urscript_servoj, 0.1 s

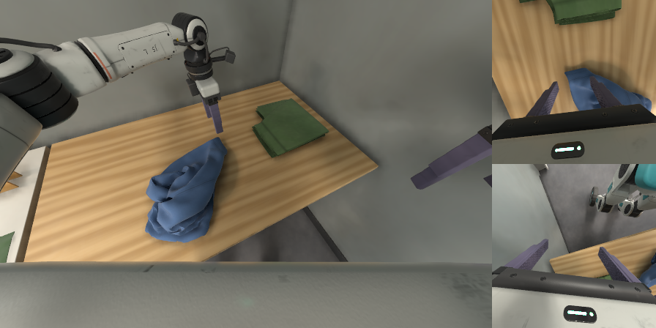R joints 24 105 -4 127 -66 98 -145, 289 -388 1063, 0 0 -100, 0 100 0, 128. L joints 91 16 -92 57 -87 86 -22, 599 112 934, 3 -5 -100, -89 -45 0, 80. Torso joints 365. Base. Head 0 55. Camera 142 0 1323, 57 0 -82, 0 -100 0
servoj([0.4275, 1.8411, -0.0687, 2.2125, -1.1491, 1.7092, -2.5384]) # right
rq_move(0) # right
servoj([1.5917, 0.2808, -1.6036, 1.0015, -1.5195, 1.5077, -0.3811]) # left
rq_move(95) # left
set_torso([0.365])
set_base([0.000, 0.000, 0.0000])
set_head([0.0017, 0.9594])

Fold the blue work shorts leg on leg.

servoj([0.4301, 1.8408, -0.0712, 2.2122, -1.1486, 1.7092, -2.5390]) # right
servoj([1.5599, 0.2275, -1.6312, 0.9190, -1.5370, 1.5118, -0.4010]) # left
set_base([0.000, 0.000, 0.0004])
set_head([0.0022, 0.9566])
